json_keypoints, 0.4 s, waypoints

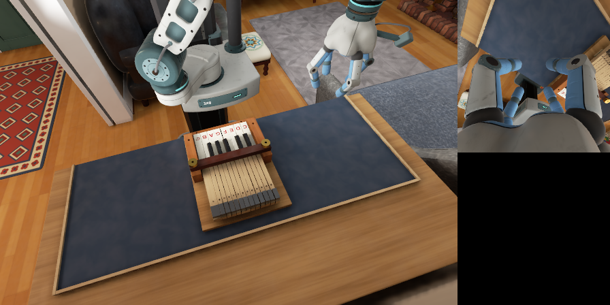R 363 308 236, 0 0 -100, -15 -99 0, 70, tips 0 -44 157, 45 0 157, 0 44 158, -45 0 158. Base. Camera 751 -75 621, -55 11 -83, 29 96 -6
{"arm": {"points": [362.9, 308.1, 355.6, 369.7, 352.4, 235.5, 356.3, 263.7, 235.6], "thumb": [0.0, -44.2, 157.3], "index": [44.5, 0.0, 157.2], "middle": [0.0, 44.5, 157.7], "ring": [-44.5, 0.0, 157.7]}, "base": [0.0, 0.0, 0.000]}

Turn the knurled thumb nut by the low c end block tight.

{"done": true}
